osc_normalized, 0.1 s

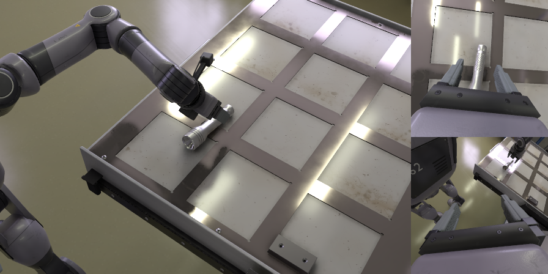R 375 -42 286, -30 72 -62, 70 61 37, 94. L 367 592 70, 5 56 -83, 100 -10 -1, 70. Camera 815 -69 939, -36 52 -77, 81 58 1

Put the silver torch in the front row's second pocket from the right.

[0.000, 0.000, 0.000, 0.000, 0.000, 0.000, -1.00, 0.005, 0.026, -0.056, 0.000, 0.000, 0.000, -0.49]
